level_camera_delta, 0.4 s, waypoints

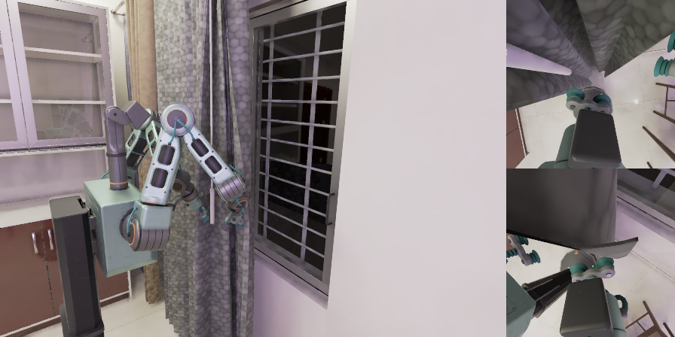R -62 468 1056, -6 78 62, 99 11 -4, 40. L -188 472 1130, 46 85 25, 26 14 -96, 40. Camera 1697, 1 23 97, 100 -2 0

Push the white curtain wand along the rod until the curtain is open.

R535504476501535507500 L554506502503496494500
